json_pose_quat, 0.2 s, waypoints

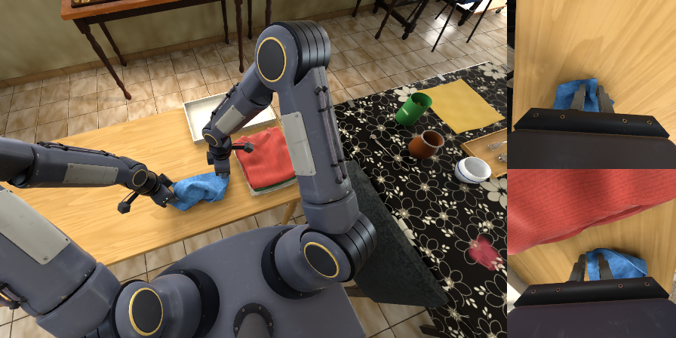R 425 -45 15, -2 6 -100, -98 19 4, 23. L 389 144 16, 5 -17 -98, 90 43 -3, 22. Base. Camera 34 -21 726, 45 -16 -88, -33 -94 0
{"right": {"position": [0.425, -0.045, 0.015], "rotation": [0.010, -0.635, 0.772, 0.031], "gripper": 0.023}, "left": {"position": [0.389, 0.144, 0.016], "rotation": [0.067, 0.528, 0.844, -0.062], "gripper": 0.022}, "base": [0.000, 0.000, 0.000]}

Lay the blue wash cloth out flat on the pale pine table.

{"right": {"position": [0.422, -0.044, 0.015], "rotation": [0.011, -0.635, 0.772, 0.028], "gripper": 0.021}, "left": {"position": [0.386, 0.143, 0.015], "rotation": [0.064, 0.528, 0.844, -0.059], "gripper": 0.019}}
